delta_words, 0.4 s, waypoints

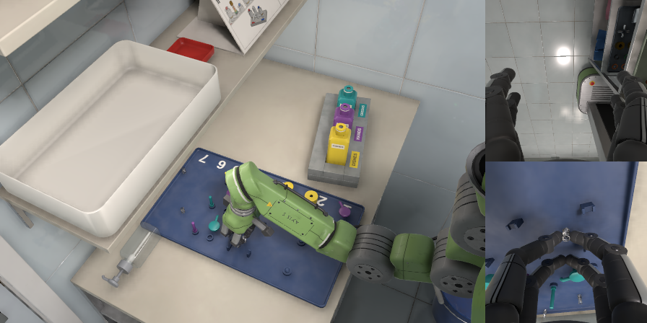R -77 1004 594, -13 99 11, -63 0 -78, 6, tips 18 -11 147, 18 12 147, -18 5 146, -18 -7 146. L -260 990 108, 0 100 0, 51 0 86, 126, tips 18 74 147, 18 -74 147, -18 -74 147, -18 74 147. Base. Camera 1873, -5 77 64, 100 7 0

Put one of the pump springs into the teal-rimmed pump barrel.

R right 4 up 17 away 5 tipaway 0 close 6t500504499i500493498m500497498r500503498 L right 0 tipaway 0 B500500500
